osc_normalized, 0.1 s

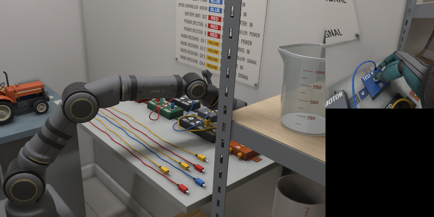R 676 -192 59, 61 35 -71, 50 -87 0, 1, tips 12 30 104, 13 49 105, 6 38 53. Base. Camera -134 -864 511, 56 73 -39, 80 -61 0

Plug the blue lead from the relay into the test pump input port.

[-0.002, 0.007, -0.007, 0.006, -0.014, -0.001, 1.00, 0.000, 0.000, 0.000, 0.000, 0.000, 0.000, 0.000, 0.000, 0.000, 0.000, 0.000, 0.000]
